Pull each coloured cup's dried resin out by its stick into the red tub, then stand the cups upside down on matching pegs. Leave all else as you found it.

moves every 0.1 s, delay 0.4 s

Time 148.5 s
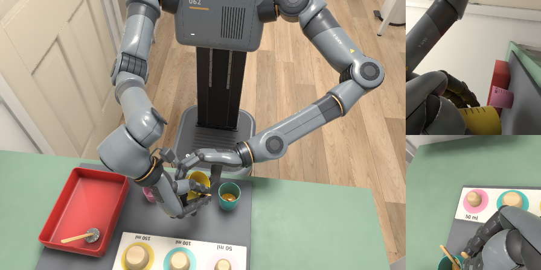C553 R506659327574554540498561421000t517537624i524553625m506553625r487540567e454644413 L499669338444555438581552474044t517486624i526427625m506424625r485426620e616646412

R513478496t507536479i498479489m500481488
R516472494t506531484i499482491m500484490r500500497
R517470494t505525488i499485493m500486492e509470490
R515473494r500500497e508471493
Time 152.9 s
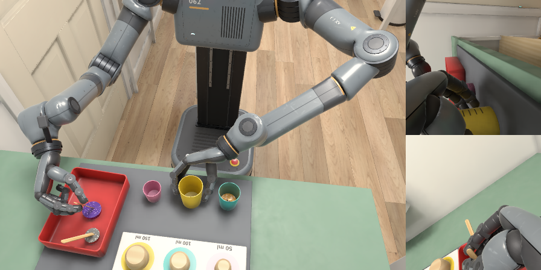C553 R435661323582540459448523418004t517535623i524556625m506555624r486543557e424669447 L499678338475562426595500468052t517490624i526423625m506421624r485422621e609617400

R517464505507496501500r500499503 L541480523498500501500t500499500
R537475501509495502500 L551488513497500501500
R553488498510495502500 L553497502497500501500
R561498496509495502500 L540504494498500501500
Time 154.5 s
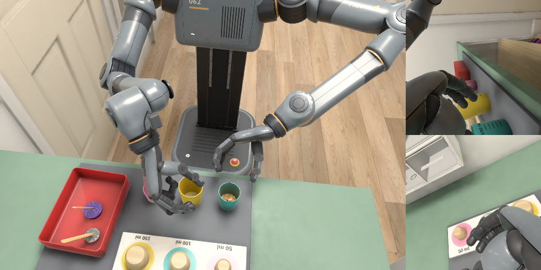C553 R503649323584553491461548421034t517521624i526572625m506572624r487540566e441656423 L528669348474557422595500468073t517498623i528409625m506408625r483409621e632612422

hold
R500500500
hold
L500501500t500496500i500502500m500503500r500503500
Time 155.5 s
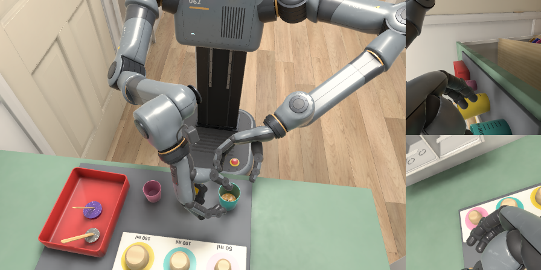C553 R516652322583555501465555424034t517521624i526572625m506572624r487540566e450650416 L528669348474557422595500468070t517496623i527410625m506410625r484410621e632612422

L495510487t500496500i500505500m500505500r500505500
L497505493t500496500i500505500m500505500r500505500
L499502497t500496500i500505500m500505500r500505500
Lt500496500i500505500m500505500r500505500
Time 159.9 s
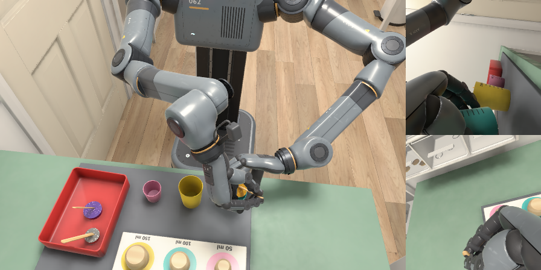C553 R533644319582557507468555423000t516540622i524552624m506552624r487540559e458634410 L523670335443556440582547466039t517482624i526428625m506425625r485427620e627630417

R498499499
R493493495500501500500 Lr500507499
R485485489499502500500
R473477484498504499500
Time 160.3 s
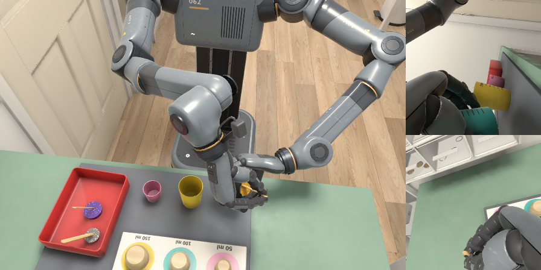C553 R534642319582557507468555423000t516540622i524552624m506552624r487541558e459632409 L523670335443556440582547466039t516482624i526428625m506425625r485427621e627630417

R462472481497507499500
R453475483496509499500
R448479488496509498500
R444486494496509498500
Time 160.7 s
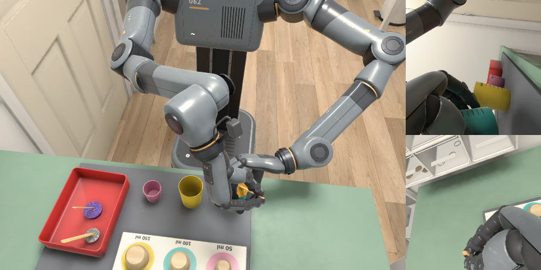C553 R532640317582557506468555423000t516540622i524552624m506552624r487542557e459630409 L523670335443556440582547466039t516482624i526428625m506425625r485427621e627630417

R442491499496509498500
R442497503496509498500e462515515
R443502507496509498500t509536480i498478489m500481488r500501499e461517518
R443506511496508498500
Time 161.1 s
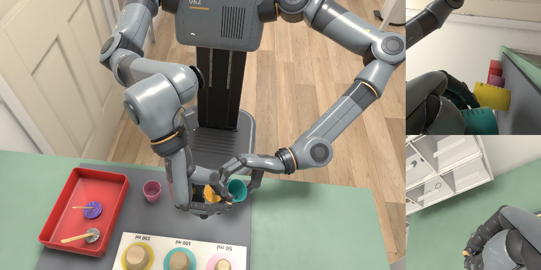C553 R512628309583555493459552425000t516540622i524552624m506552624r487542557e451626409 L523670335443556440582547466039t516482624i526428625m506425625r485427621e627630417

R444510514496507498500
R446513516496506498500
R447516518497506498500
R448519520497506498500
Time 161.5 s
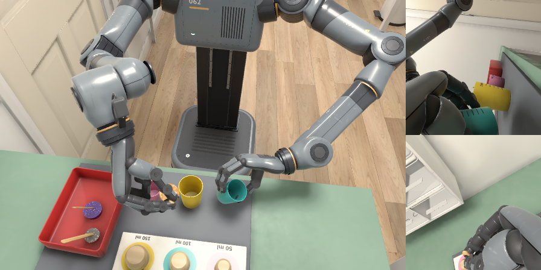C553 R490626308583553480452549427000t516540622i524552624m506552624r487542557e436633415 L523670335443556440582547466039t516482624i526428625m506425625r485427621e627630417

R450522521497505498500
R452524522498504498500
R453526523498504498500e479517538 Lt506457484
R455530524498504498500
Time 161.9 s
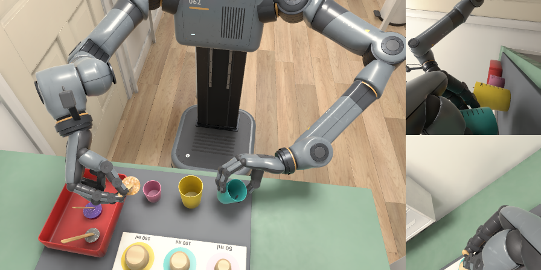C553 R463632315581548467444546431000t518540623i524552625m506551624r486543556e422643426 L523670335443556440582547466039t516482624i526428625m506425625r485427621e627630417

R458533523498503499500i498477487m500483489
R467536519
R476536514
R487530508
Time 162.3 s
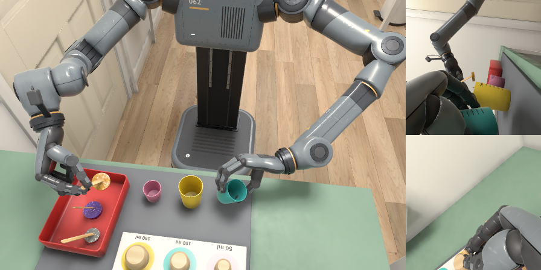C553 R442642324580544459441545433000t518540623i524552625m506551624r486543556e412652442 L523670335443556440582547466039t516482624i526428625m506425625r485427621e627630417

R496521503
R500512501
R500505500
hold
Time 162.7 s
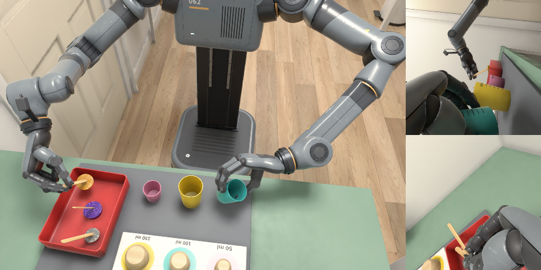C553 R427657332579543456439544434000t518540623i524552624m506551624r486543556e408659455 L523670335443556440582547466039t517482624i526428625m506426625r485427621e627630417

hold
hold
R501500500t503519492i499488495m500491495 L498494500504497502500
R500501500t499500500i500499500m500499500 L496488499508495505500
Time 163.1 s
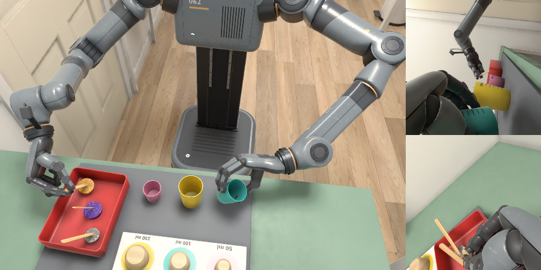C553 R426663333579543456439544434000t518540623i524552624m506551624r486543556e409661457 L523670335443556440582547466039t517482624i526428625m506426625r485427621e627630417

R500501500t500499500i500501500m500501500 L491480497511492508500
Rt500499500i500501500m500502500 L485473495514489510500
Rt501499499i500502499m500502499 L480471494514489511500
Rt501498499i500503499m500502499 L477472493513490511500
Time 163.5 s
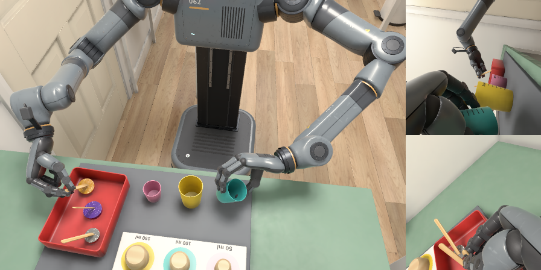C553 R426663333579543456439544434000t517539623i524552625m506551624r486543556e409661457 L523668335443557440581550471039t517482624i526428625m506426625r485427621e627630417

R499497501t500492500i501510500m500510500r500498504 L476473492512491511500
R498492502t500486501i501515501m500515501r500497506 L475474492512491511500
R494480504t499483501i502518501m500518501r500498507 L474474492512491512500
R492468505500499500500t499482500i502518500m500518500r500499506 L474475492512491514500t503457484r500507498
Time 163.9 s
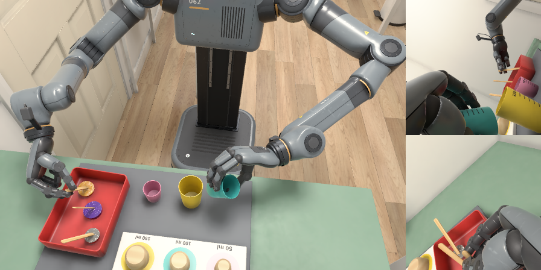C553 R426663333579543456439544434001t517537623i524554625m506554624r486543556e409661457 L517659333443560443576564490039t517482624i526428625m506426625r485427621e626632416

R497458504502494501500t500482500i502517500m500518500r500500505 L477478493513491515500
R508455502503489503500t500484500i501515500m500516500 L481481493513491516500
R527461496504485504500t500490500 L488487495511492515500
R545470492504483504500 L494493497508494511500
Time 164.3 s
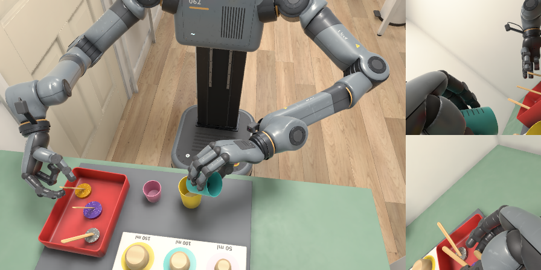C553 R424657334579543456439544434033t517522624i526571625m506571625r487540563e408659457 L505646329439560448562577515039t517482624i526428625m506426625r485427621e619644413

R555478489503484504500t500499500 L498498498504496506500
R559485488503486503500 L500499499
R561491488503486502500
R561495488502486502500
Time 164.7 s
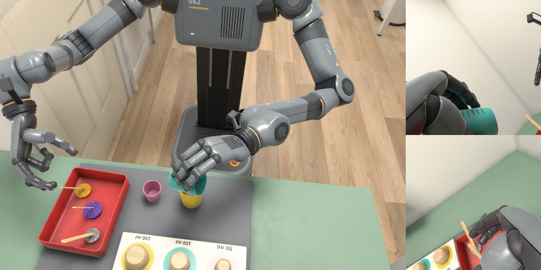C553 R432641334583548472450545426068t517505624i527589625m506589625r487540566e406650449 L497640327432555451541584536039t517482624i526428625m506426625r485427621e604663414

R560500490502485502500
R555504493502485502500
R540505496501488501500
R524505498500492501500
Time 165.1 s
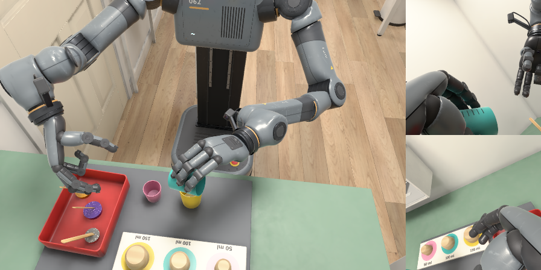C553 R457635330585552494465547419069t517504624i527589625m506590625r487540567e413643435 L497639327432554450538584539039t517482624i526428625m506426625r485427621e600667416

R510503500500496500500
R503501500
R500500500
hold
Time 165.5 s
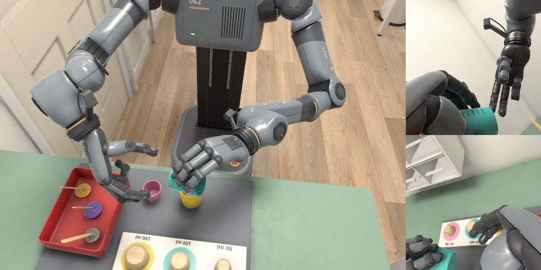C553 R477636328584554510480548415069t517504624i527589625m506590625r487540567e423640424 L497639327432554450538584539039t517482624i526428625m506426625r485427621e600667416

R500500500t500503500i500499500m500497500
R505501500t500505500i500497500m500495500
R510503499500499500500t500505500m500495500e501498499
R518506499499498500500t500505500i500497500m500495500e504501498
R522508499t500505500i500496500m500495500
R524509500500499499500m500495500
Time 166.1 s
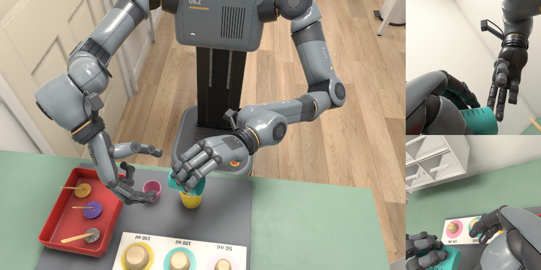C553 R479637328583554513483548414068t517504624i527589625m506589625r487540567e425640423 L497639327432554450538584539039t517482624i526428625m506426625r485427621e600667416

R520507499t500504500i500496500m500495500
R512504500t500504500i500496500m500495500
R505501500499500500500t500504500i500496500m500495500
Rt500504500i500495500m500495500
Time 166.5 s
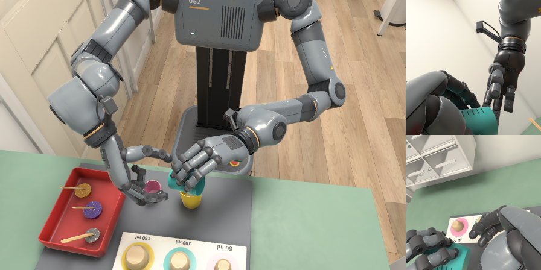C553 R485639328583554515484547413058t517510624i527586625m506583625r487540567e427641422 L497639327432554450538584539039t517482624i526428625m506426625r485427621e600667416

Rt500504500i500495500m500495500
Rt500504500i499494500m500499500
Rt500501500i500499500m500499500
Rt500505499i500497499m500497499r500500499
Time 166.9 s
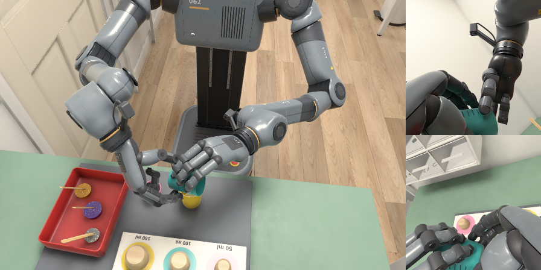C553 R492642328583553515485548413048t517515624i527581625m506577625r487540567e429642421 L497639327432554450538584539039t517482624i526428625m506426625r485427621e600667416

Rt501510498i500495499m500494498r500500497
Rt501513498i499493499m500493498 Lt503467490i499517495m500512496r500504499
R500500500r500500497 L500501500t501488498i500506499m500504499r500502500
R500501500t501513498i499492499m500492498r500500497 Lt500501500i500499500m500499500r500499500
Rr500500497 L500501500t500501500i500499500m500499500r500499500
Rm500493498r500500497 L500501500t500501500i500498500m500498500r500498500
Lt500501500i500498500m500498500r500498500
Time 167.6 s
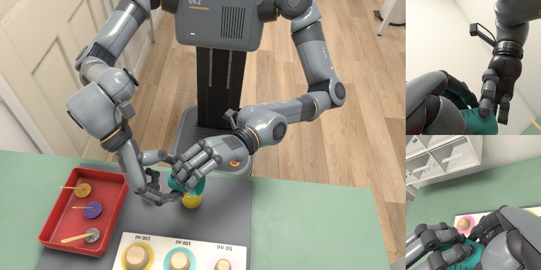C553 R492642327583553515485547413040t517518623i526576625m506573625r487540564e429642421 L497639327432554450538584539040t517483624i526428625m506425624r485427621e600667416

R500500501r500501497 Lt500505500i500495500m500495500r500495500
Lt500509500i501489500m500490500r499490500
R499500500499499500500 L501499501t500512500i501486500m500486500r499485500
R496501498494494503500r500501498 L505496504t500512500i501486500m500485500r499485500
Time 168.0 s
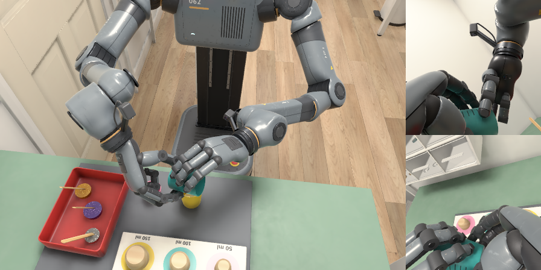C553 R492642327583553515485547413040t517518623i526576625m506573624r487540560e429642421 L497640327432554450538584539045t517485624i526425625m506423625r485425621e600667416

R492502495487488507500 L510492508m500492500
R492502490480482512500 L519487515498501496500t500503500m500498500
R494502486474478515500 L525486521495502491500r500499500e541473504
R498502483472476517500 L521498524489503481500e545460502
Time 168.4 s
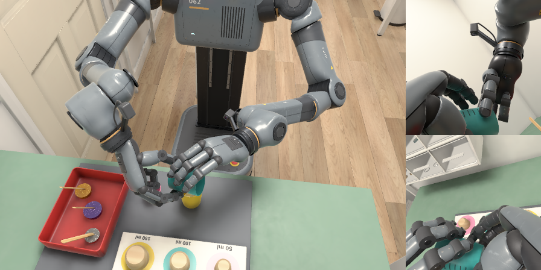C553 R492642327583554515487546412040t517518623i526576625m506573624r487541558e429643421 L498639327432554450538584539067t517495624i527413625m506411625r484413621e600667416

R500502482471476518500 L512514524484505472500e540453500
R501502481471476518500 L503529523481507467500
R501504481471477519500 L496539521479509466500
R503503481471477520500 L492544519478512466500
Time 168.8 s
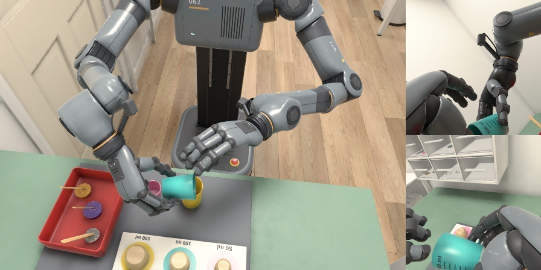C553 R488644323566573516508515401040t517518623i526576625m506573624r486542556e430640420 L506635334436557448546582534078t517500624i528407625m506406625r483406621e610662418

R505504482471478521500 L491545518479515467500
R505505484471479522500 L491544517480516469500
R506506485471479523500 L491540517481517471500
R506508486471480523500 L494529513486514478500
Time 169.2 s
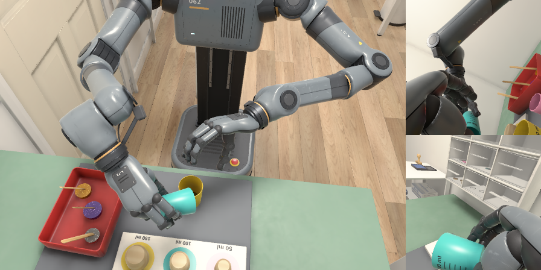C553 R488646314540592500543481412040t517518623i526576625m506573624r486542556e434636416 L507648343461565435583555506078t517500624i528407625m506406625r483406621e623645418

R506510487471480523500 L497517507491510486500
R506513488472481524500 L499508503496505493500
R506515490472482525500
R505519492473483524500e495510505
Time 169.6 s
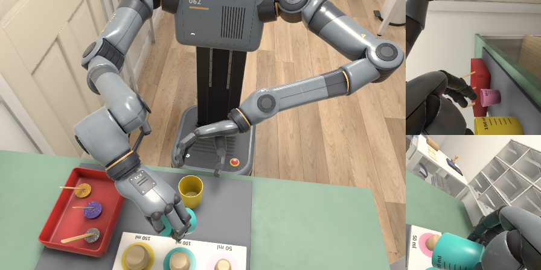C553 R490648306514594468576469443040t517518623i526576625m506573624r486542556e438634414 L504666350473559424596510474078t517500624i528407625m506406625r483406621e622632412

R504521495476485522500
R502516497484490515500
R501509499491495508500
R500504500
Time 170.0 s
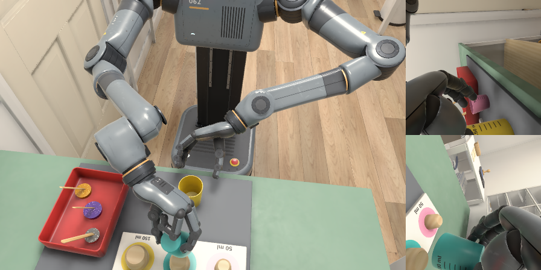C553 R492654299498574433596484479040t517518623i526576625m506573624r486542556e438637415 L503669351474557422595500468078t517500624i528407625m506406625r483406621e621628410

hold
hold
R501505500501500500500
R501511500502500501500
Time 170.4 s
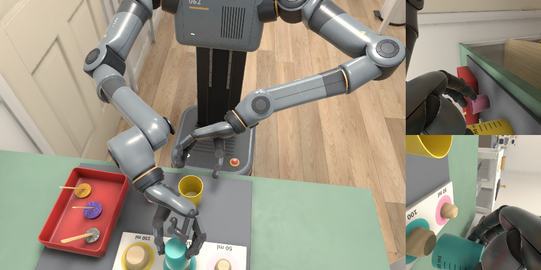C553 R493659298495558418600500494040t517518623i526576625m506573624r486542556e437641417 L503669351474557422595500468078t517500624i528407625m506406625r483406621e621628410

R501519500502500501500
R501524500
R501523500501500500500
R500517500
R500510500
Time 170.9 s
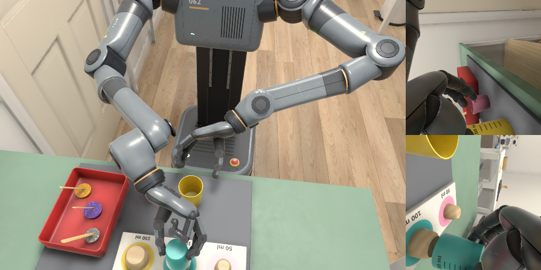C553 R493662298495558419600500494040t517518623i526576625m506573624r486542556e437642417 L503669351474557422595500468078t517500624i528407625m506406625r483406621e621628410

R500505501
hold
hold
R500501500
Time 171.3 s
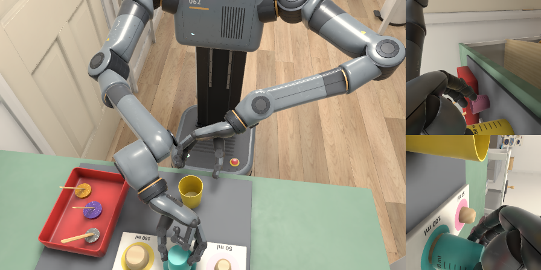C553 R493670298494560420600501494040t517518623i526576625m506573624r486542556e439645417 L503669351474557422595500468078t517500624i528407625m506406625r483406621e621628410

hold
Rt501510499i500495499m500495499 Lt500499500i500502500m500502500r500502500
Rt500503500i500498500m500498500 L498503496t500496500i500504500m500505500r500504500
R500502500t500499500i500501500m500501500 L497507491r500504500
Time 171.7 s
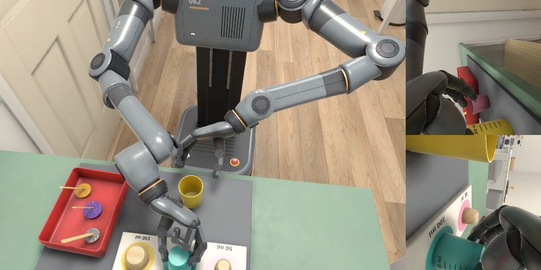C553 R493672298495560420600501494040t517518623i526576625m506573624r486542556e439645418 L503669351474557422595500468078t517500624i528407625m506406625r483406621e621628410

Rt500499500i500502500m500501500 L495511484t500497500i500504500m500505500r500504500
Rt500499500i500502500m500502500 L494515479t500497500i500504500m500505500r500504500
Rt501498500i500503500m500502500 L493517477t500497500i500504500m500505500r500504500
R500500501t501495500i500505500m500508500r500499502 L493515480t500497500i500504500m500505500r500505500
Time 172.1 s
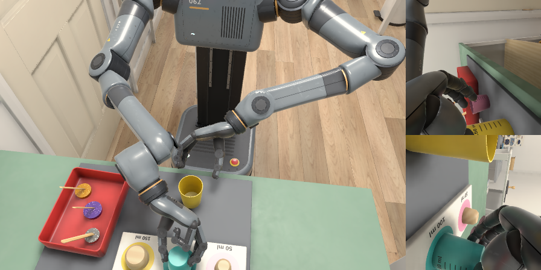C553 R493672298494560420600501494041t516517624i526576625m506573625r486542556e439645418 L503669350474557422595500468074t517499624i528408625m506408625r483408621e620628409

R500497502t501490500i501510500m500512500r500499505 L495510486t500497500i500504500m500505500r500505500
R500492505t500487500i501512500m500515500r500499505 L497507491t500497500i500504500m500505500r500505500
R501481511501500499500r500499506 Lt500496500i500504500m500505500r500505500
R501472516503502497500t500495500r500499505 Li500505500m500505500r500505500
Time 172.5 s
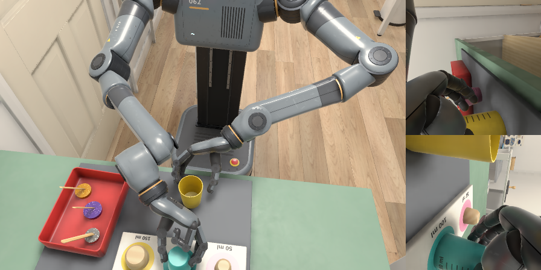C553 R493673298494560420600501494045t516515624i526578625m506575625r486542556e439645418 L501675342474558423595500468065t517495624i527413625m506415625r484413621e615631406

R502469516510506490500r500499505 Lt500496500i500505500m500506500r500505500
R502471514519509483500r500500503 L501498500t500496500i500505500m500506500r500505500
R503474511525512479500 L503491498t500501500i499505500m500501500r500505500
R503477509529515477500 L506481496501499501500i499506500r500505500
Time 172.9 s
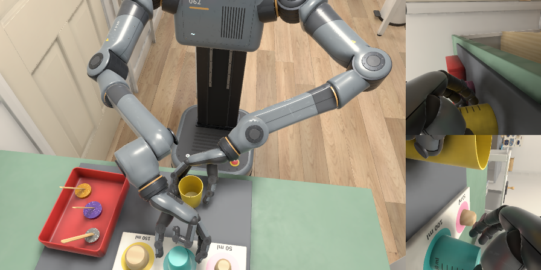C553 R493669300495560420600500494071t517503624i528590625m506590625r487541562e437645419 L499679337473557423595500468056t517491624i527418625m506421625r484419621e612633404

R504480508531517477500 L512468493504493506500i499506500r500506500
R505482507531517477500 L519459489508486513500i500503500r501506500
R506484507531518479500 L524462486512480521500t500492499i500502499m500503499
R507486506531519480500 L524468485514476526500t500485499i500504499m500504499r500502499
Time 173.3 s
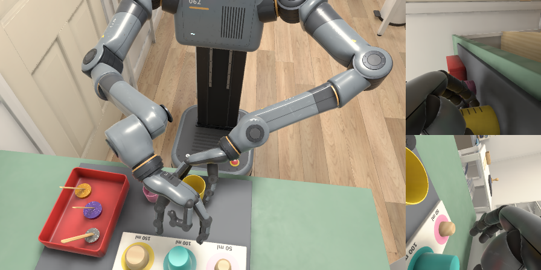C553 R494657307500578438596483479074t517501624i528592625m506592625r487540567e435642418 L500677337474557422595500468049t517490624i526424625m506425625r485425621e613631404

R506489506532519481500e509485493 L524475485514476530500t500480498i499507498m500505498r500503499
R506491506532519482500 L523478486513477533500t500483498i499508498m500504499
R506492506532520483500 L523482487513479534500t500482498i499510498m500506499r500503499
R508494506532521484500 L523484487512481535500
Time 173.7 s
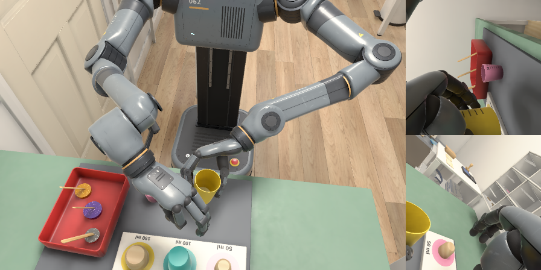C553 R497650312519596477578471444074t517502624i528592625m506592625r487540567e440636414 L507662333476561424597521487049t517492624i526428625m506425625r485431622e619632409

R508498506533522486500 L521486488510483537500t501483498
R509500506533522487500 L518490490508485535500
R509503506532522488500 L512495494506489526500
R509505505530520490500 L506498497503494517500
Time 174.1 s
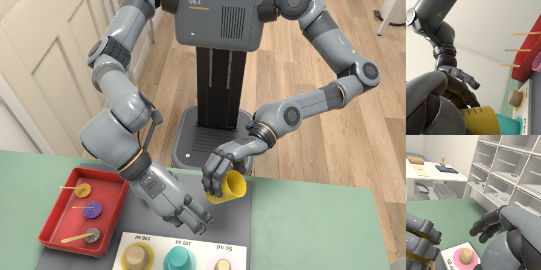C553 R500646315543589514551489415074t517502624i528592625m506592625r487540567e444631411 L517653328471565430575561525045t517488624i526428624m506427624r485430621e618656420

R506505504521514494500 L502500499501497508500
R503503502512508497500
R502501501505504499500
L499500500499500500500
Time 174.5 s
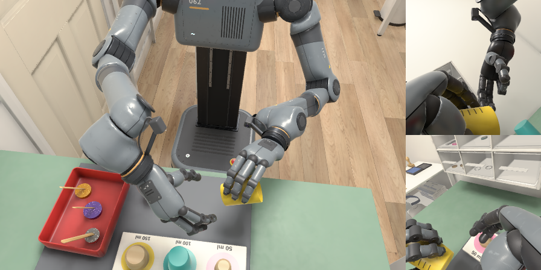C553 R504645318564570533525522406074t517502624i528592625m506592625r487540567e447630410 L524648324456557430535582545045t517489624i526428624m506427624r485430621e602679433

hold
hold
L500499501
hold
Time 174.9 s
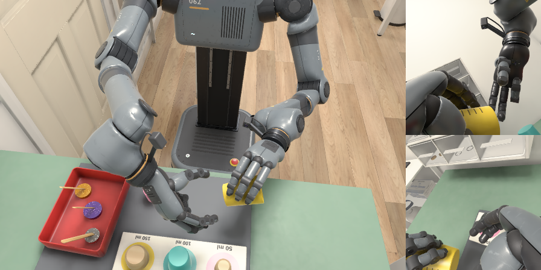C553 R507646320576554537510546412074t517502624i528592625m506592625r487540567e448630410 L525648323453553429525585547045t517489624i526428624m506427624r485430621e598682435

R502501501t500505500i500496500m500495500
R507503502500498499500 L500500500
R514505503499497499500i500496500m500495500
R520507505499497499500t500504500i500496500m500495500
R523508506499497499500t500504500i500495500m500495500
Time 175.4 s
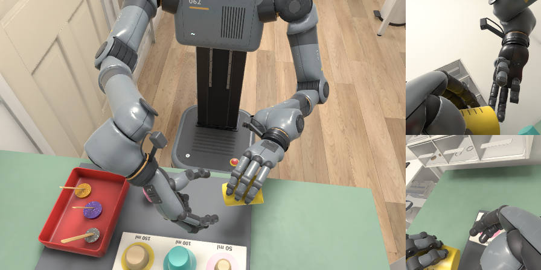C553 R507646320576554537510546412074t517502624i528592625m506592625r487540567e448630410 L524648324453553429525585547045t517489624i526428624m506427624r485430621e597682435

R522508506499497499500t500504500i500495500m500495500
R517506505499497499500t500504500i500495500m500495500
R509503504t500504500i500495500m500495500
R504501502t500504500i500495500m500495500
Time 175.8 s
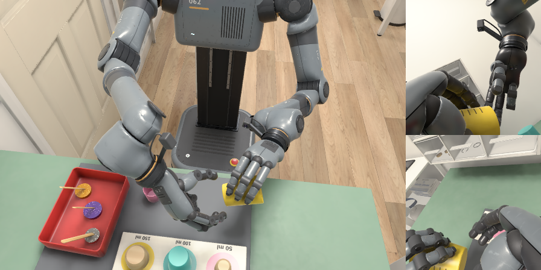C553 R513648321575554539514545412064t517507624i527587625m506586625r487540567e450632410 L524648323453553429525585547045t517489624i526428624m506427624r485430621e597682435

Rt500504500i500495500m500495500e497498500
Rt500504500i500501500m500495500
Rt500499500i500501500m500498500
Rt500504500i500497500m500498499r500500499
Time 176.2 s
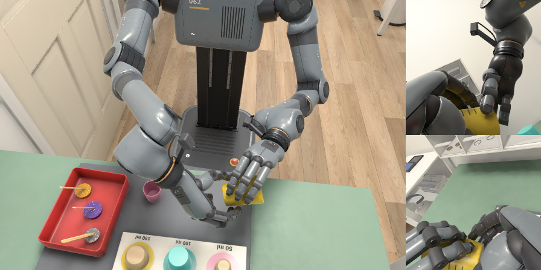C553 R520650323574553541518544412052t517511624i527581625m506580625r487540567e453634410 L524648323453553429525585547045t517489624i526428624m506427624r485430621e597682435

Rt500509499i499494499m500495498r500500497
Rt501514498i499492499m500493498
Rr500500497 Lt500491499i500505499m500503499r500501500
R500501500t501513498i499492499m500492498r500500497 L500501500t500501500i500501500m500501500r500501500
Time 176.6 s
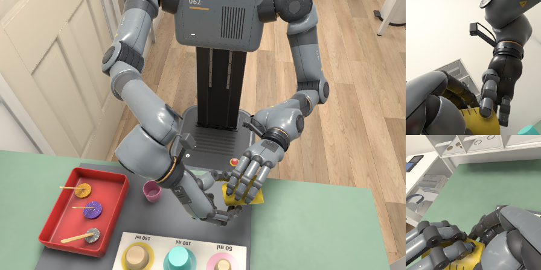C553 R520651323574553541518544412048t517513624i527580625m506576625r487540567e452634410 L524648324453553429525585547045t517489624i526428624m506427624r485430621e598682435

Rr500500497 Li500499500m500499500r500499500
Rr500500497 L500501500t500501500i500498500m500498500r500498500
R499500500r500500497 Lt500501500i500498500m500497500r500497500
Lt500502500i500497500m500497500r500497500
Rr500501498 L500499501t500507500i501488500m500489500r499487500
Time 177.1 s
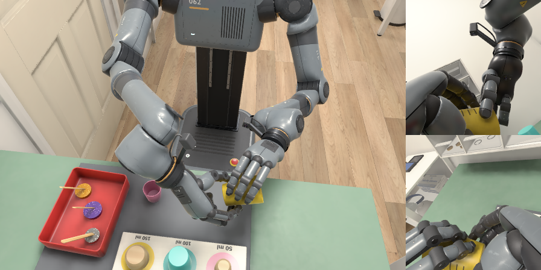C553 R520651323574553541518544412045t517516623i526578625m506575624r487540563e452634410 L524648323453553429525585547046t517490623i526428625m506427624r485430621e597682435

L502497504t499511500i502483500m500484500r499484501
R499500501497498501500 L506493510500500499500i501485500m500485500r499484500
R496499500492495502500r500501499 L512487519500501497500t500503500r499489500
R490498499483491504500 L509486526498504490500t500499500m500497500
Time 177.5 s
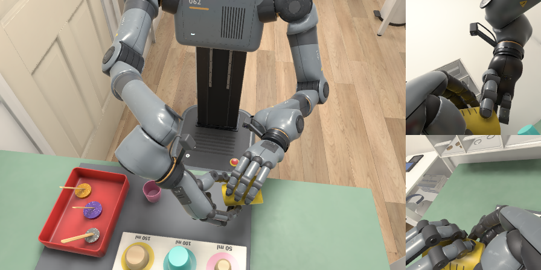C553 R520651323574553541518544412044t517515623i526577625m506575624r487540559e452634410 L524648323453553429525585547051t518492624i526425625m506424625r485427621e597682435

R483496499474485507500 L498491530496507480500t500498500
R476495497468482510500 L482503530494510473500
R470493494466481512500 L467514529492513470500t500499500
R466493492466481514500 L458523526491514471500
